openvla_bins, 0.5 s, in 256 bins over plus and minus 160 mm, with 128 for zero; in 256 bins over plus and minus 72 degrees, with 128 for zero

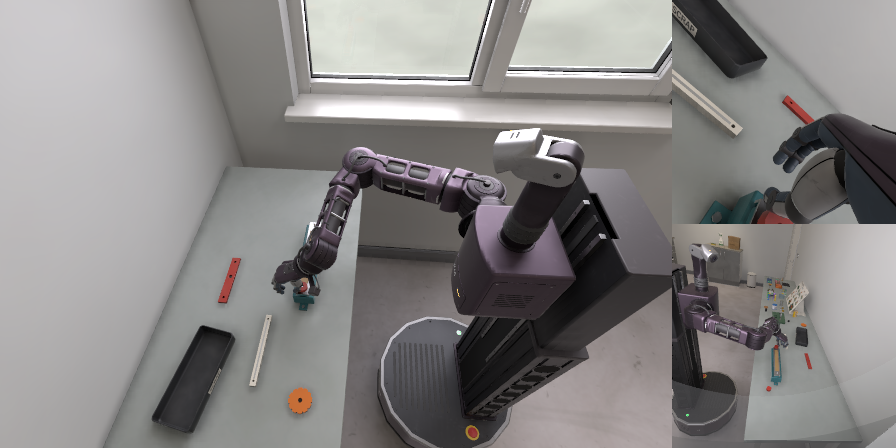R -126 181 972, 4 62 78, -99 -7 11, 23, tips 12 26 103, 20 61 105, 6 62 105, -8 34 55, -18 33 50. Base. Camera 942, -4 -62 -78

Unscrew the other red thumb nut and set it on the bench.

150 121 132 128 128 128 61 127 133 127 128 124 128 128 124 127 128 128 128 128 128 127 128 128 128
